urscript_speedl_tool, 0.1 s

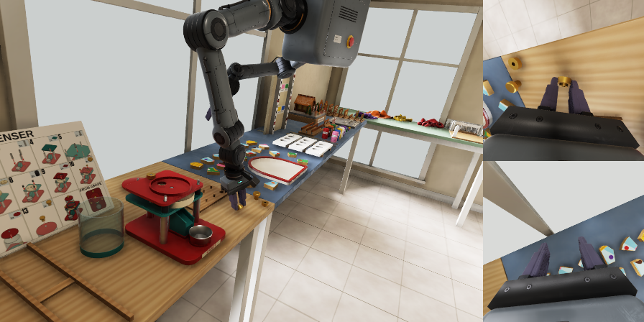R -104 351 1549, -37 84 41, 70 -4 71, 57. L 54 517 954, 21 96 19, -78 28 -57, 24. Base. Camera 550, 4 35 94, 99 -12 0

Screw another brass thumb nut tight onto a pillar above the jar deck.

speedl(in_tool([0.000, 0.000, 0.000, 0.00, 0.00, 0.00]), a=5) # right
rq_move(100) # right
speedl(in_tool([-0.015, 0.013, -0.009, 0.00, 0.53, -0.56]), a=5) # left
rq_move(217) # left
set_base([0.000, 0.000, 0.00])
